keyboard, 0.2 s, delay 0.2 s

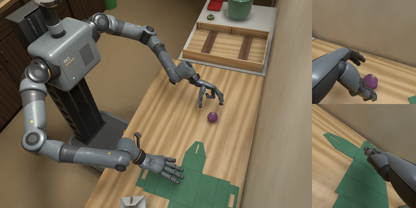R -75 1074 487, 17 99 3, 91 -14 -38, 28, tips 57 103 74, 33 143 96, 6 153 101, -22 145 97. L 181 1021 805, 7 64 -77, -100 1 -9, 88, tips 17 5 123, 28 -99 125, 6 -99 125, -13 -40 67. Base. Camera 1859, -7 78 63, 100 9 0

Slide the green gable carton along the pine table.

R> x1
